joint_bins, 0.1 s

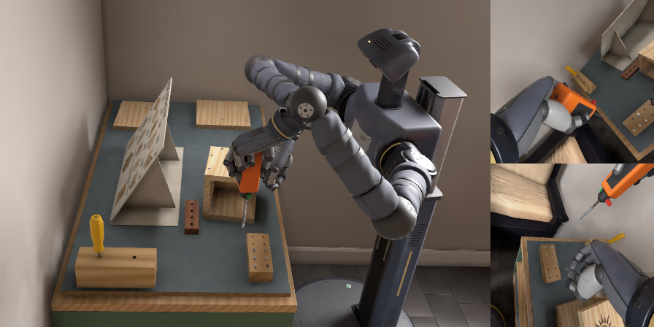R joints 109 0 -81 95 79 -76 59, 427 183 214, 0 0 -100, 76 66 0, 0, tips 18 39 106, 20 52 107, 7 45 62, -10 43 56, -22 42 51. L joints 111 54 -62 82 89 -99 6, 546 330 368, 3 4 -100, -92 39 -1, 33, tips 31 -21 124, 21 -72 125, 6 -66 124, -10 -43 56, -22 -42 51. Torso joints 622. Base. Camera 844 1338 1093, -23 -80 -55, -97 23 8

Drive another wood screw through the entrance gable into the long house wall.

128 128 128 128 128 128 128 0 128 128 128 128 128 128 128 128 128 128 128 128 128 128 128 128 128 128 128 128 128 128 46 128 128 128 128 128 128 128 128 128 128 128 128 128 128 128 128 128 128 128
